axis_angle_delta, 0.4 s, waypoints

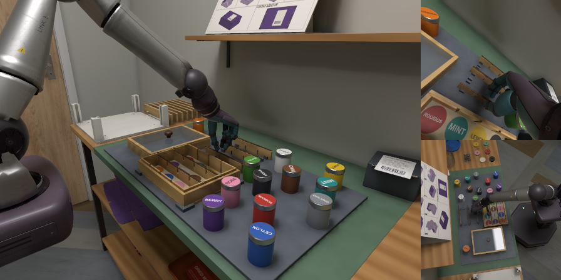R 600 19 73, -1 0 -100, 100 0 -1, 12, tips 15 33 124, 24 60 125, 6 60 126, -10 40 66, -21 39 60. Base. Camera 93 -549 394, 59 72 -37, 77 -64 -1

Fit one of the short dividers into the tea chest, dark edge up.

position: 0.5 -0.4 -3.4; rotation: 0.01 -1.00 -0.07 0.8; gripper: 1.2; thumb: -0.1 0.0 0.0; middle: -0.1 0.0 0.0; little: 0.0 0.0 0.0
base: 0.0 0.0 0.0
